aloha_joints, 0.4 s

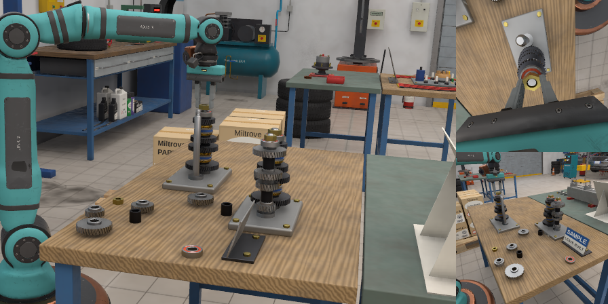R joints -33 -6 98 0 88 -56, 509 295 239, 0 0 -100, -100 1 0, 31. Base. Camera 983 -1557 536, -20 95 -23, 97 22 5
[-0.582, -0.100, 1.703, 0.000, 1.540, -0.976, 0.28, 0.000, 0.000, 0.000]

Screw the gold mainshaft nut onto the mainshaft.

[-0.584, -0.099, 1.706, -0.006, 1.533, 0.112, 0.17, 0.000, 0.000, 0.000]
